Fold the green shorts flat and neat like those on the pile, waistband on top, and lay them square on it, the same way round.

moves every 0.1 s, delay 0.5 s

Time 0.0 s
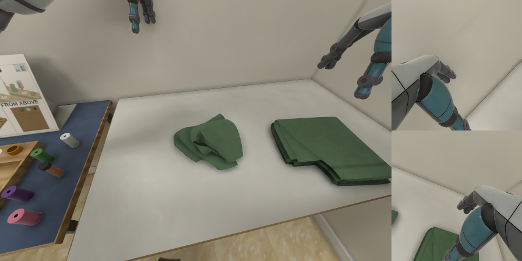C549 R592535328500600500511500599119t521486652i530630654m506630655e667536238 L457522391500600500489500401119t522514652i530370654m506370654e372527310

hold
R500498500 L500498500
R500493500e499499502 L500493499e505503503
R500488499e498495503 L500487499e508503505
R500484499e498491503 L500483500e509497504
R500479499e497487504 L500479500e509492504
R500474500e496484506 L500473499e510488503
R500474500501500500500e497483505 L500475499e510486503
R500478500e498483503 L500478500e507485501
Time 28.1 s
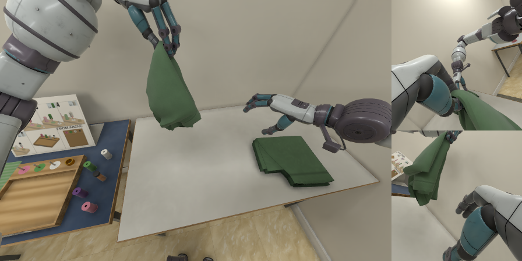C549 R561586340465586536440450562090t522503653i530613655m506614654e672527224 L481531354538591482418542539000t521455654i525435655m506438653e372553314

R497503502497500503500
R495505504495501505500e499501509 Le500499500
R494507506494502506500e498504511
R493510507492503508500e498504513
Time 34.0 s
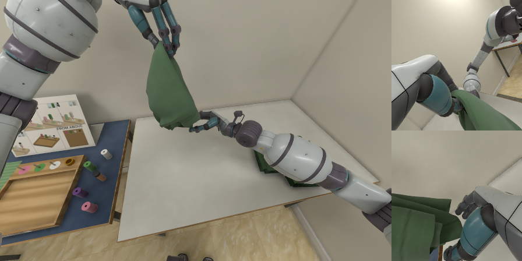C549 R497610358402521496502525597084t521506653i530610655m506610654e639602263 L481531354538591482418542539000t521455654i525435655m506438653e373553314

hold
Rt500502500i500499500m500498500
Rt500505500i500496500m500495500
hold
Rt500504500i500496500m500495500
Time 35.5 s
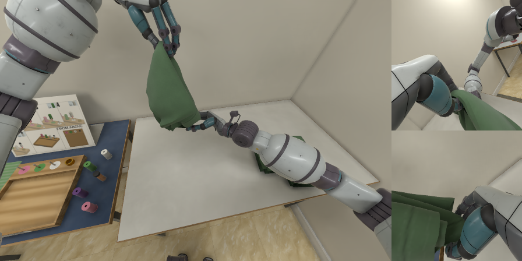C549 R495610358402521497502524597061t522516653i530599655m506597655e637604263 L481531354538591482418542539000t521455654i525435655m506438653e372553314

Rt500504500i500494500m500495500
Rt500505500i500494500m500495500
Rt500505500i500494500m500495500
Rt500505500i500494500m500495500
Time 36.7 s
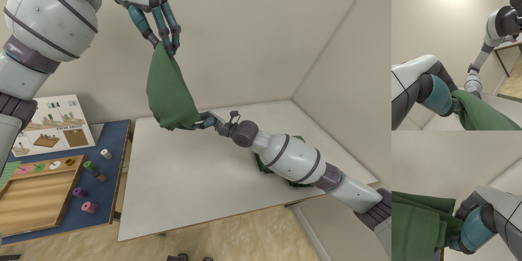C549 R495610358402521497502524597025t522532654i529577655m506578655e637604263 L481531354538591482418542539000t521455654i525435655m506438653e372553314

Rt500506500i500493499m500495500
Rt500506500i500493499m500495500
Rt500507500m500495500
Rt500508499m500494500
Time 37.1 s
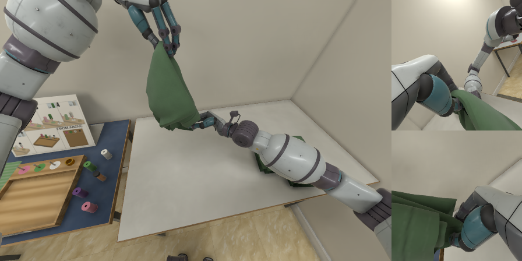C549 R495610358402521497502524597011t521539654i529569655m506571655e637604263 L481531354538591482418542539000t521455654i525435655m506438653e372553314

Rt500505499i500496499m500499500
Rt501516495i500488496m500496497
Rt502525491i499482493m500493496
Rt503531488i498478491m500491495
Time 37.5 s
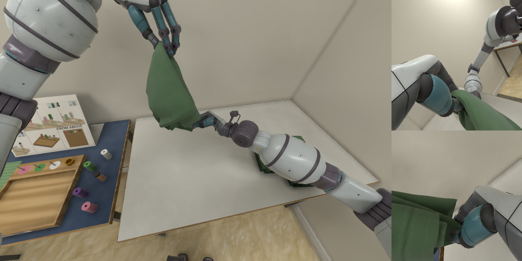C549 R495610358402521497502524597002t521543654i530565655m506565655e637604263 L481531354538591482418542539000t521455654i525435655m506438653e372553314

hold
hold
hold
hold
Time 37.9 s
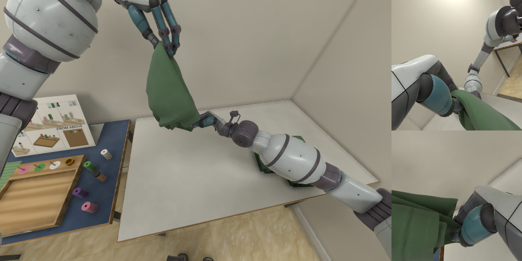C549 R495610358402521497502524597000t522545654i530564655m506562654e637604263 L481531354538591482418542539000t521455654i525435655m506438653e372553314

hold
hold
hold
hold
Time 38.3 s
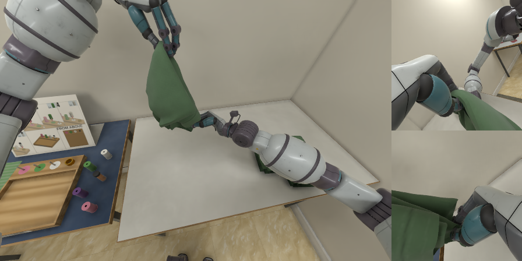C549 R495610358402521497502525597000t522545654i533563655m505560653e637604263 L481531354538591482418542539000t521455654i525435655m506438653e372553314

hold
R504498499
R510496498502500499500
R518493497504500498500 L500501499
R526490496506500498500e521478489 L500502499
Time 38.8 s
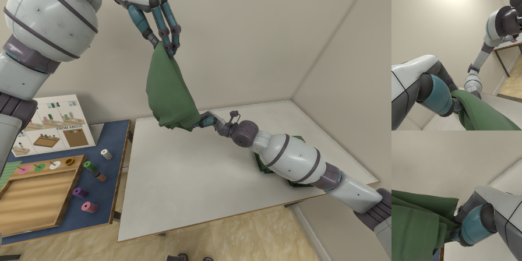C549 R495610358402521497502525597000t522545654i533563655m505560653e637604263 L481531354538591482418542539000t521455654i525435655m506438653e372553314

R532485495507500497500 L500502500
R535482494508500497500 L500502500
R535481494508500497500 L500504500
R534478495508500496500 L500504500
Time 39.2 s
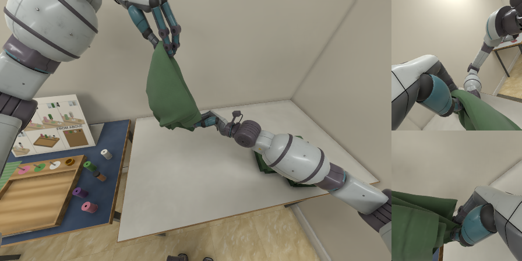C549 R500609358403523497502522598000t522545654i533563655m505560653e641601261 L481532354538591482418542539000t521455654i525435655m506438653e372553313

R532475495509500496500 L500504500
R530473495510500496500 L500505500
R527469496510500496500 L499506500
R523466496510499496500 L499506500
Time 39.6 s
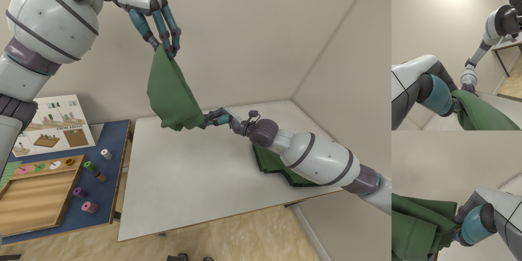C549 R514602356404527501504510599000t522545654i533563655m505560653e652589254 L481534354538591482418542539000t521455654i525435655m506438653e372554313

R520465497509499496500 L498507500
R517463498508499496500 L497507499
R514462498508499495500 L496507499
R513460498508499495500e509466494 L495507499
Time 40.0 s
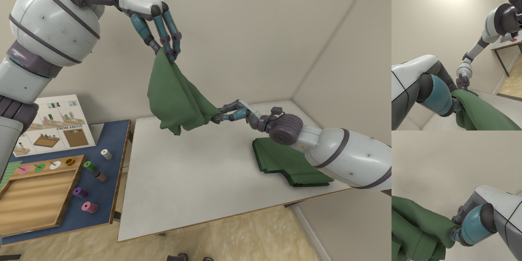C549 R528590354406533506504495600000t522545654i533563655m505560653e661575246 L481536354538591482418542539000t521455654i525435655m506438653e372555313

R512460498507499496500e508469493 L495508499
R511459498507498497500 L495508499
R508460498507498496500 L495507499
R507460499507499496500 L494508499
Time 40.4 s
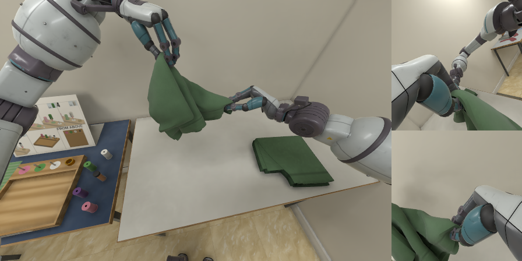C549 R536574353408539510502481598000t522545654i533563655m505560653e666561242 L480539354538591482418542539000t521455654i525435655m506438653e370557311

R504459499507499496500 L495509499e495502495
R502458500508499496500 L495510499e495501495
R499458500509498495500 L496510499e496501496
R495459500509497495500 L496510500
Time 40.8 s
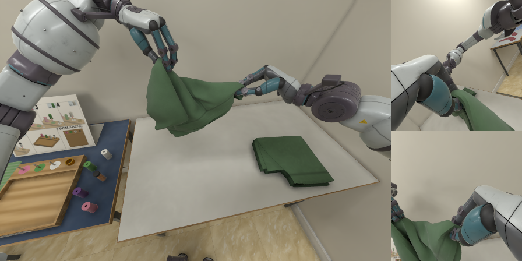C549 R541556353411544512499471596000t522545654i533563655m505560653e669549239 L478543353538591482418542539000t521455654i525435655m506438653e369559309

R491460501509496495500 L497511500
R487461502509496495500 L497511499
R483462501509497495500 L497512499
R480463501509497495500e492488525 L497511499
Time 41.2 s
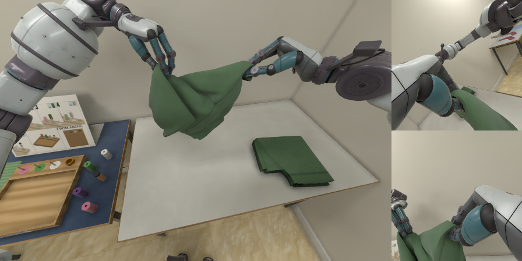C549 R542538352414548516495460591000t522545654i533563655m505560653e669545240 L476547353538591482418542539000t521455654i525435655m506438653e366560307

R478463502509497496500e491488527 L497511499
R477466502508497496500 L497510499
R478471502507497496500 L498510499
R481474502507498497500 L499508500
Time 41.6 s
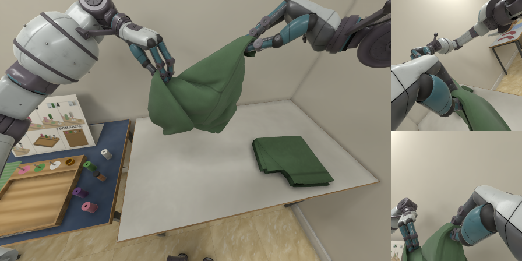C549 R537521353417553518486449585000t522545654i533563655m505560653e666542248 L474552353538591482418542539000t521455654i525435655m506438654e365562304

R486482501505499498500 L499507500
R492489499 L499504499
R498493499501499500500 L500502499
hold
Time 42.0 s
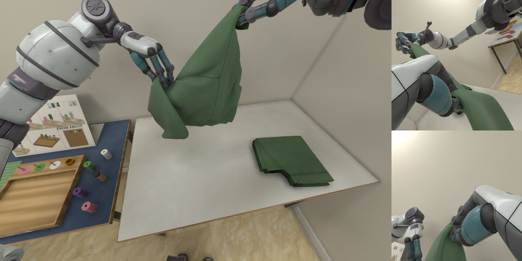C549 R527507354420556521478440577000t521545654i533563655m505560653e662537261 L474557352539590482419543539000t521455654i525436655m505437654e364564303

hold
hold
R501499500
Lt503474490i503519492m501505497
